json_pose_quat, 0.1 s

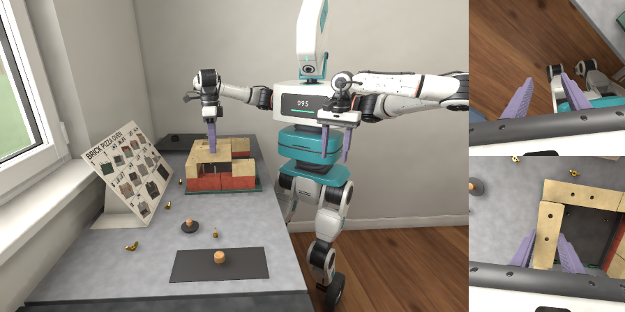R 473 -214 188, -1 0 -100, -77 -64 1, 44. L 273 184 170, -1 0 -100, 0 -100 0, 59. Base. Camera 1139 428 521, -72 -58 -37, -62 79 -3
{"right": {"position": [0.473, -0.214, 0.188], "rotation": [0.002, 0.904, -0.427, -0.003], "gripper": 0.044}, "left": {"position": [0.273, 0.184, 0.170], "rotation": [0.002, -1.000, 0.002, 0.003], "gripper": 0.059}, "base": [0.000, 0.000, 0.000]}

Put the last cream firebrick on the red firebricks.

{"right": {"position": [0.472, -0.214, 0.184], "gripper": 0.034}, "left": {"rotation": [0.002, -1.000, 0.002, 0.002]}}
